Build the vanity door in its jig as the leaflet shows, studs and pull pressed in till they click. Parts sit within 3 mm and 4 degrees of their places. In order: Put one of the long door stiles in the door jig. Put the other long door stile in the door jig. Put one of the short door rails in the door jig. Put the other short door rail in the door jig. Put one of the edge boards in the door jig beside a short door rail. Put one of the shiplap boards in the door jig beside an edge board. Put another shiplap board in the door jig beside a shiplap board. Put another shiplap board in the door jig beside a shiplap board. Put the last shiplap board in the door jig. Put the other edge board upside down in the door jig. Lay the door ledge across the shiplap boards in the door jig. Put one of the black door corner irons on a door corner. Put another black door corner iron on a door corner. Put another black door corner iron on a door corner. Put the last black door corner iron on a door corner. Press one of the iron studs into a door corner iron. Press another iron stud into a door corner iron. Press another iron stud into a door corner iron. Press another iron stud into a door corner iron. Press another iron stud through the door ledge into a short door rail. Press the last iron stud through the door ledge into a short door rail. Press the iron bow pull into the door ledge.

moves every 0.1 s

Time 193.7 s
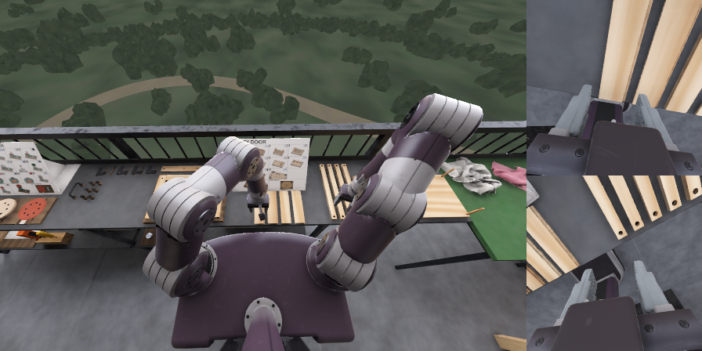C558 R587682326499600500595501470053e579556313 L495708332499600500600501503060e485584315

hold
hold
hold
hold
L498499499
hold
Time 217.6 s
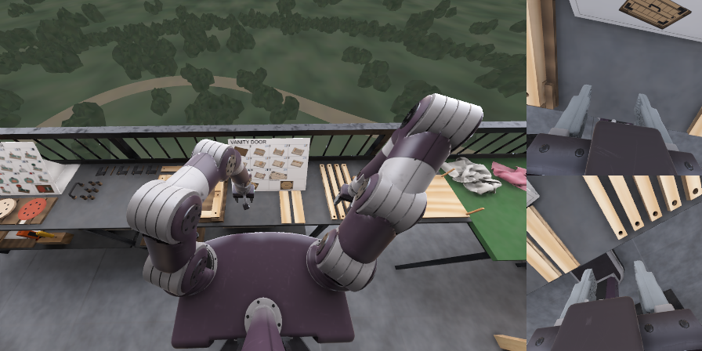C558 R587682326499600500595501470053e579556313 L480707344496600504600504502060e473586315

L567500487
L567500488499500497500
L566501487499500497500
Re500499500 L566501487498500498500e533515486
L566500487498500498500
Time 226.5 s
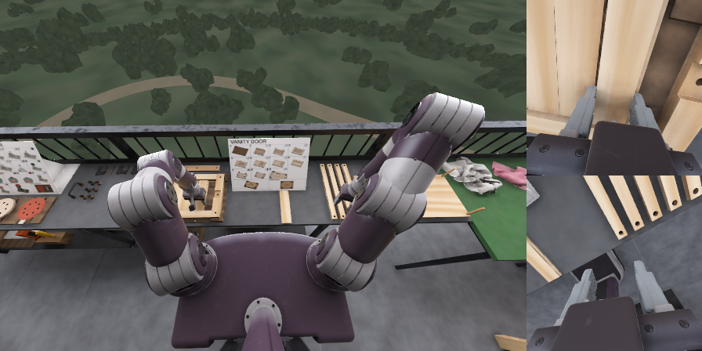C558 R588681326499600500595501470053e580555313 L414720346492600501600508501050e430600318

hold
hold
hold
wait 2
L500498507
L499497516
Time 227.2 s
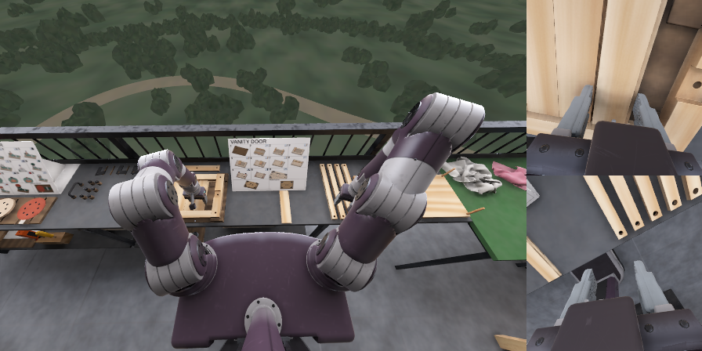C558 R588681326499600500595501470053e580555313 L414719349492600501600508501057e430600319

L498498521
L497499522
L496499516
L495499508
hold
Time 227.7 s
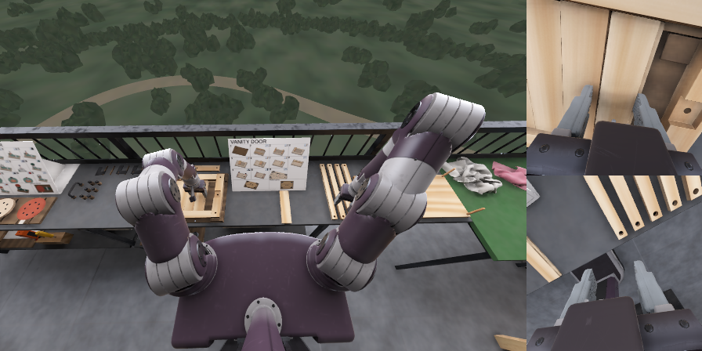C558 R588681326499600500595501470053e580555313 L412719357492600501600508501057e430603322

hold
hold
hold
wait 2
R494502499500499500504 L500492499
R486506500 L499482499
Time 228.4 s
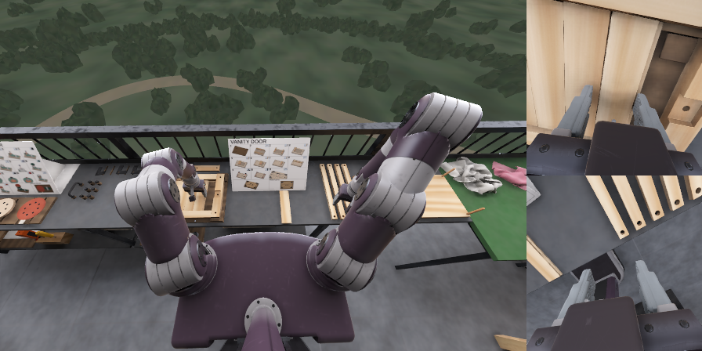C558 R586682326499600500595501470057e579555313 L412717357492600501600508501057e430602322

R476510502500497500500 L499469496
R467514502500495500500 L498460489500499500500
R457519503501493500500 L496457472500493498500
R449522504501491500500 L494458456499487496500
R445524504501490501500 L493460447499483496500
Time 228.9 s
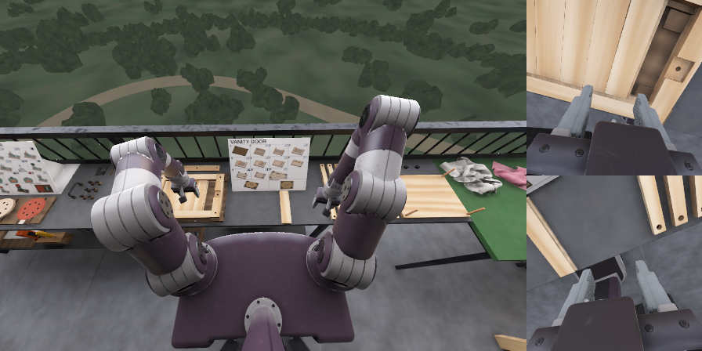C558 R564692328500600500598499482057e566563325 L410695343495600501599505514057e430581312

R444525503501489501500 L493463446499482496500
R445525504501489501500 L494468452499485496500
R447524504501490501500 L495473459499488497500
R454521504501492501500 L496481470499492498500
R462517502500494501500 L498488481
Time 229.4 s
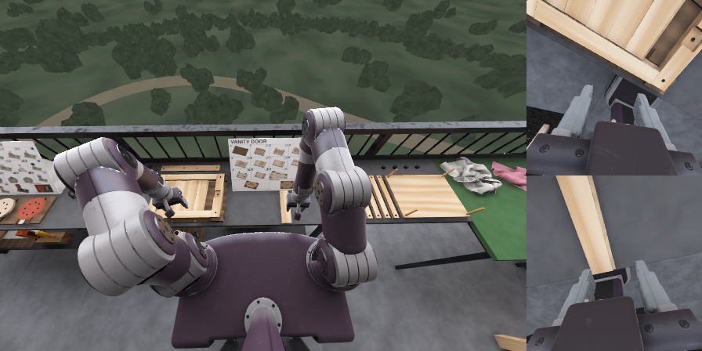C558 R537705330501600500600499499057e538577335 L408682322500600501593500536057e429564295

R473512502500496501500 L500494491499499499500
R483507502501498501500
R493503500501499501500 L501499498499499500500
Re513503447
Re515502448
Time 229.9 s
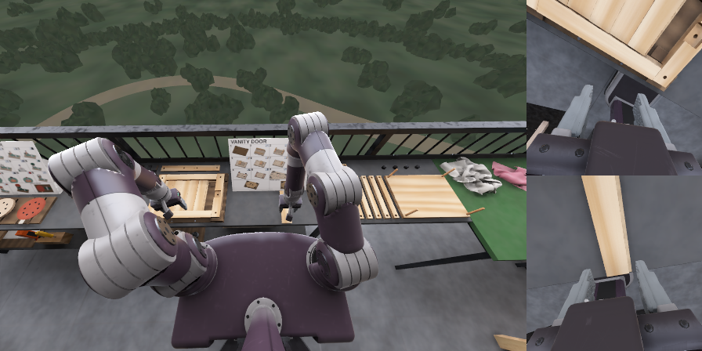C558 R531708330501600500600499502057e530581335 L408681321500600500593500537057e429563293

Re515502448
R500499500
Re514502447
Re514502447
Re514502448 L502499499
Re514502448
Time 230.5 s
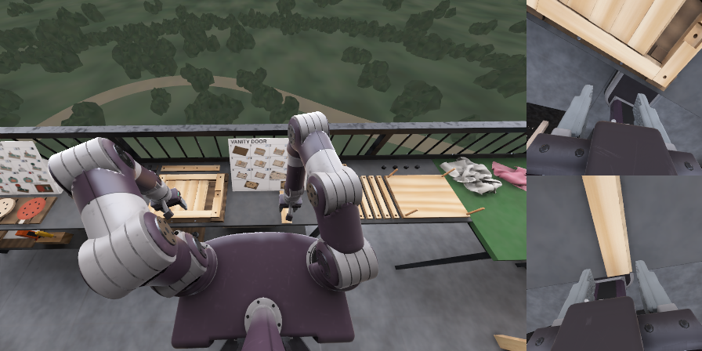C558 R531708330500600500600500502057e530581335 L408681321500600500593500537057e429563293

Re514502448
Re514502448
Re514502448
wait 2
R501506499
R501513500
R501522500
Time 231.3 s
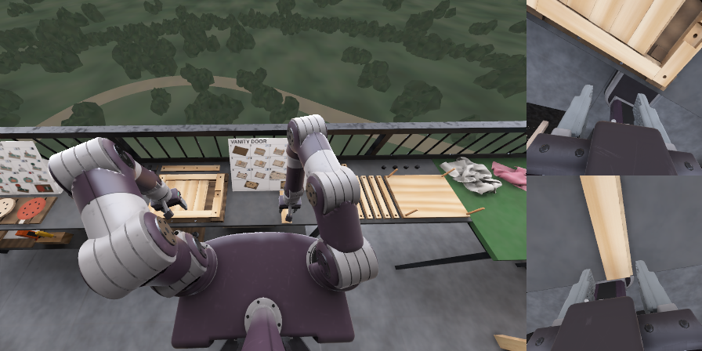C558 R531712331500600500600500502057e529584336 L408681321500600500593500537057e429563293

R501528500
R501526500
R500521500
R500516499
R501511499
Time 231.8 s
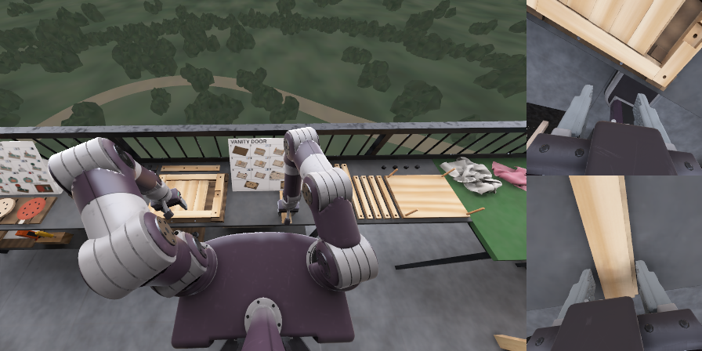C558 R531724331500600500600500502057e529597339 L408681321500600500593500537057e429563293

R501505499
hold
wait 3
R501500500
R502500500
hold
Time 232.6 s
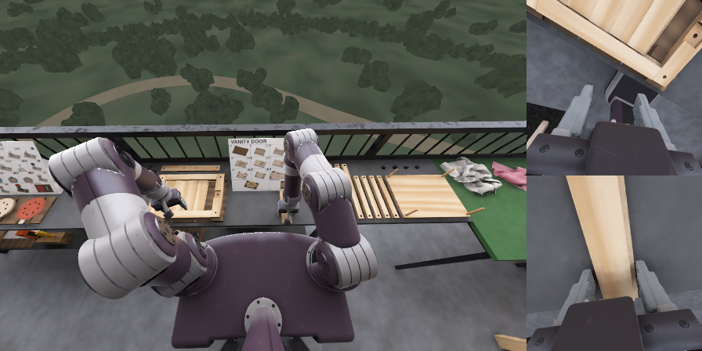C558 R531725331500600500600500502057e529599339 L408681321500600500593500537057e429563293

R501499499
hold
hold
R500499499500500501460
R501499499500500501460
R501500499500500500490
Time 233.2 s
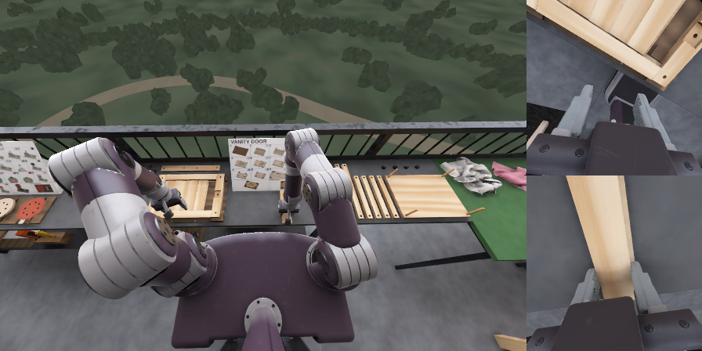C558 R531725331500600500600500502044e530598339 L408681321500600500593500537057e429563293

R501500500500499500490
R500500500500499500490
R500500499500500500490
hold
hold
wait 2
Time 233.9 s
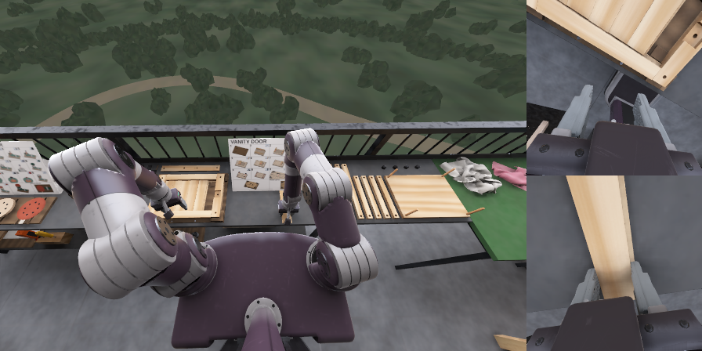C558 R531725331500600500600500503044e529598339 L408681321500600500593500537057e429563293

R501493499 L504500506502502502509
R501484499 L508501513506504504500
R501471501 L513503523512508507500
R502460504502500500500 L517505531517512510500
R504453518511500502500 L521505538523516514500e518509502
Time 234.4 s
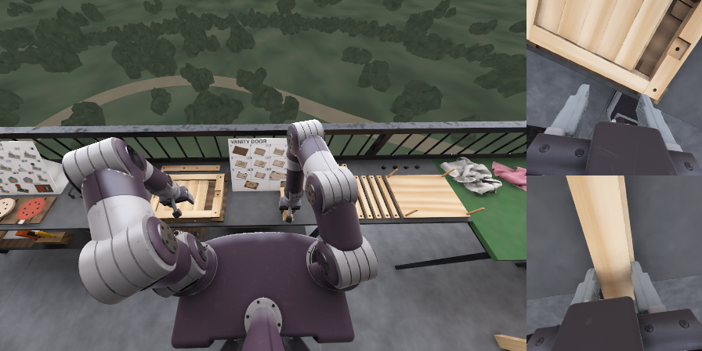C558 R532713332500600501600500503044e530586336 L413683331491598516596505526066e434564294

R506449533521500505500 L525504542528518514500e516512506
R508450542530500505500 L537502537526516503500e510513509
R507453544534500506500 L550501529522515489500
R495461529527498513500 L552500513515512476500
R481471510516496522500 L550497500508511466500
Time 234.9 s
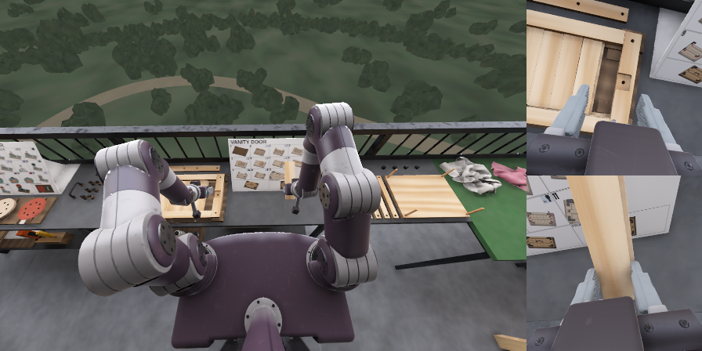C558 R532689351486587547599512507044e540570330 L433685348504583555600494501066e437570300

R472482494506493531500e516501500 L547496493503512462500e461510527
R468490483499489536500e544520511 L544495492500513461500e474509517
R470493478496487538500e532517511 L542494491498513461500e466528522
R473492477494487538500e545536514 L541493489496513461500e475519518
R474492477492486538500e528525513 L538493489493513462500e478540526
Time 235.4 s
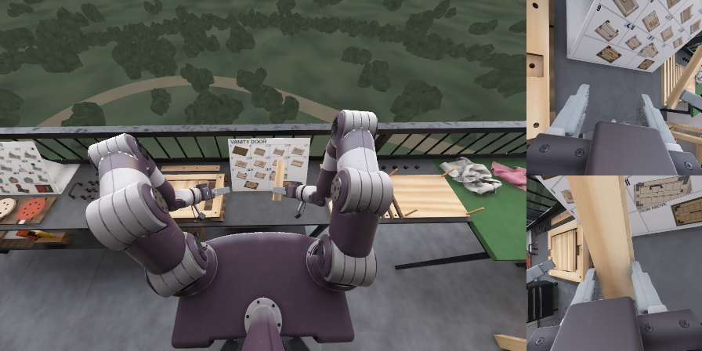C558 R517683344432562539572567520044e559579334 L456682345567559546572432483066e421580311

R475491476490486537500e529546515 L537492489491515463500e485527519
R475491475488485536500 L537492489488516465500e496547528
R476490475486485534500 L537492489487516467500
R479492477486486528500 L533494489487515472500
R481492479487487522500 L529493489488513478500
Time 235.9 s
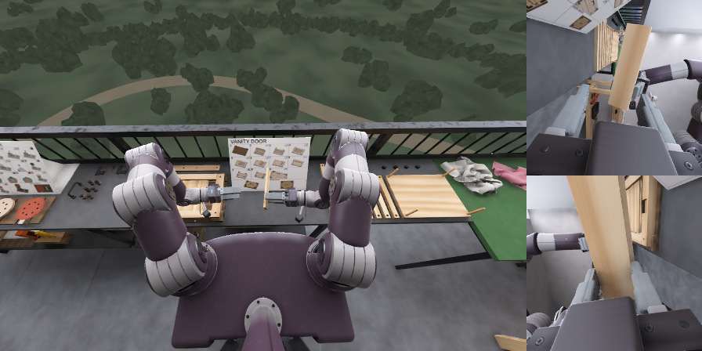C558 R503677331401514508515598510044e564601340 L476678339598514514515402490066e421602325

R486494483490490514500 L521495491490510486500
R491496488493494509500 L515497494493507491500
R496498494497497504500
L502499498
hold
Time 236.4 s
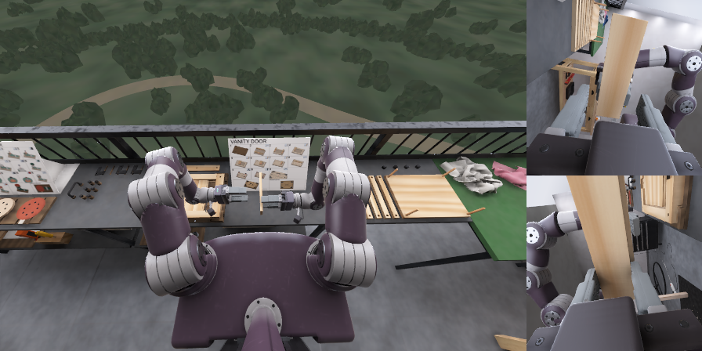C558 R499675327400500496500600500044e559608342 L482676337600500502500400500066e426609329

L500499499500500500500
hold
hold
L506499500
L513499501501500500500
L521498502
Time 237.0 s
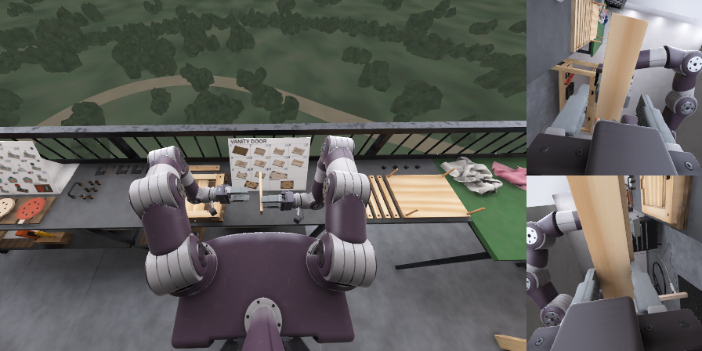C558 R499675327400500496500600500044e560608342 L485676338600500502500400500066e429608330

L527498502501499500500
L525498501
L519498501501499501500
L514499500
L510499499
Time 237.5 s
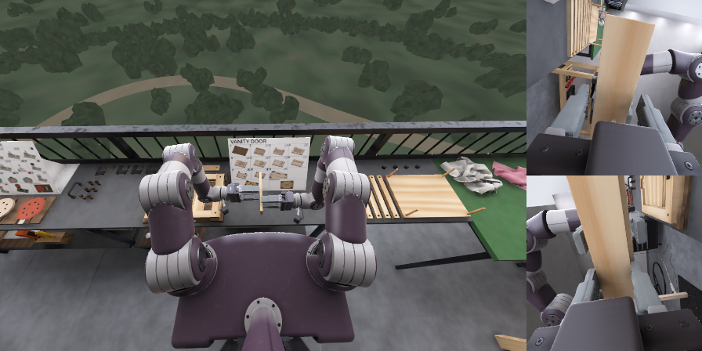C558 R499675327400500496500600500044e559608342 L497676339600501503501400498066e439607332

L505499499
hold
hold
L500500499500500500460
L500499499500500500460
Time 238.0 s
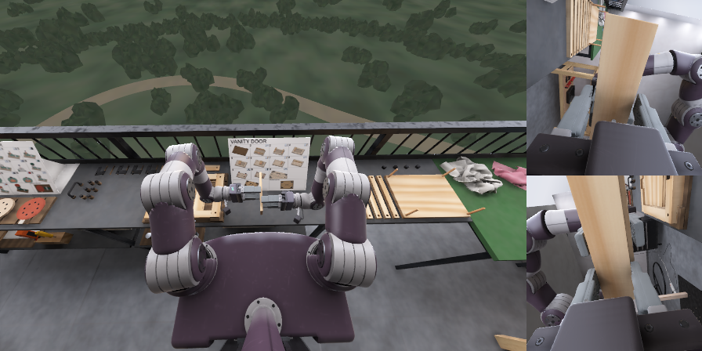C558 R499676327400500497500600500044e559608342 L498676339600501503501400498050e440607333

L500499499500500500460
L500499499500500500490
L500500499500500500490
L500499499500500500490
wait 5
R500499499500500500516
hold
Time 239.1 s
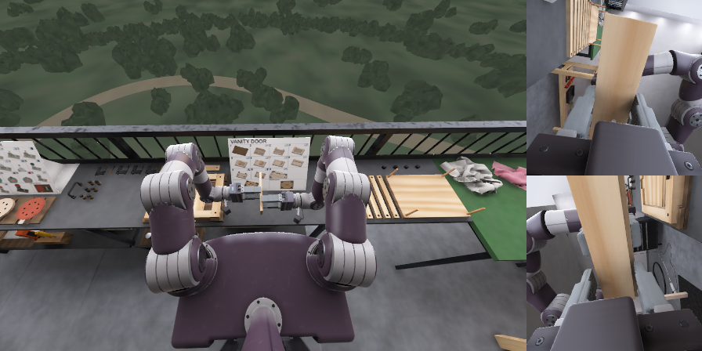C558 R499675327400500497500600500060e559608342 L498676339600501503501400498050e440607333

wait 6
R499500498
hold
hold
hold
R507499499
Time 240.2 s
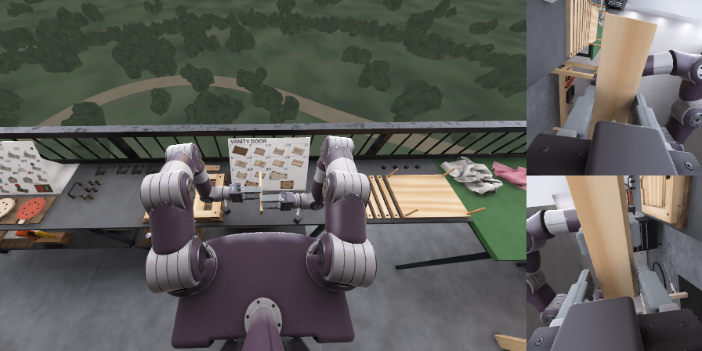C558 R498676327400500497500600500060e559608342 L498676339600501503501400498050e440607333

R516499500 L499500499501499500500
R529500502501501500500 L494501501503497503500
R538501505503503498500 L487501503506495507500
R542503510511510490500 L478503506510491513500
R541505516518517481500 L470505508512487520500
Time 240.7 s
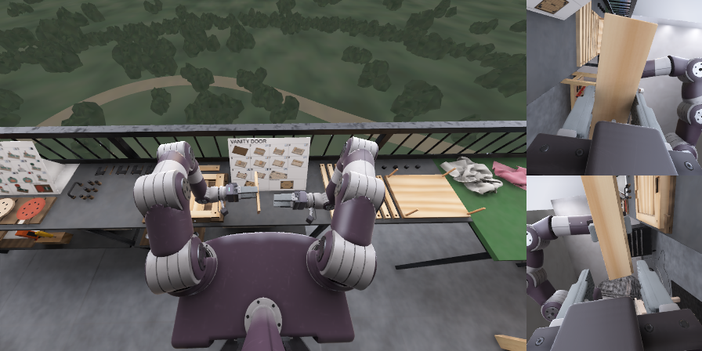C558 R514677329400506504506600507060e577605336 L492677341599510513512401490050e435603330

R538506518519519475500 L464507510513484527500
R536507518517518471500 L461508511513484533500
R537508518515517467500 L459508512512485537500
R538507517512515466500 L459507511509486537500
R538507516508514465500 L458507510506486538500
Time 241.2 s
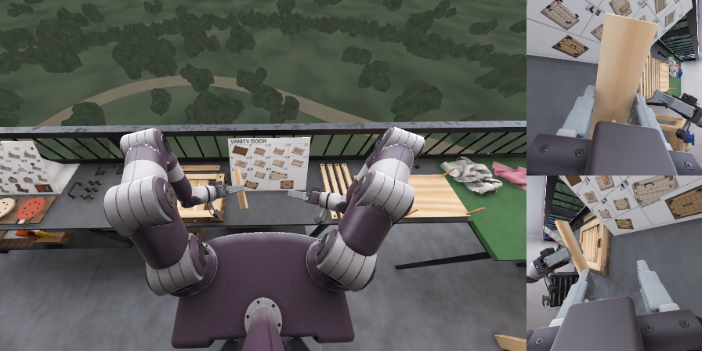C558 R535681340423548542561575525060e587585326 L471681348569556546569430481050e431580320

R539506516506514464500 L455507509504486540500
R540505515504513464500 L453505508502487540500
R543505515501513463500 L450505507499488540500
R546505515498512462500 L446512509493489536500
R548503513495512463500 L447519512486491529500
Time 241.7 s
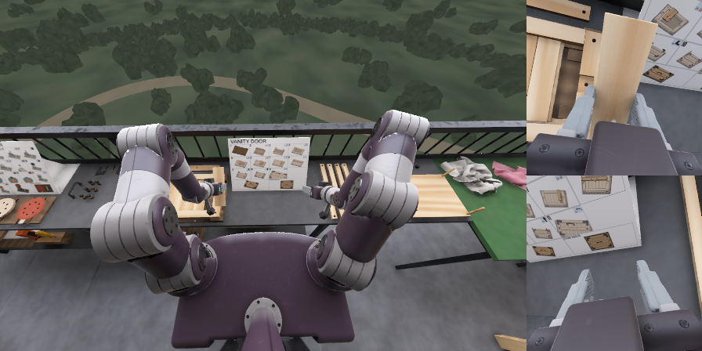C558 R558684349480579558598518509060e573570324 L444686353507583555600492500050e442570311

R544500503490511473500 L461527512479496515500
R540498492487511483500 L475533512474499503500
R536496483484512491500 L479535511472500498500
R531494469477515501500 L479536511473500497500
R524493461474516509500 L482532510479500495500
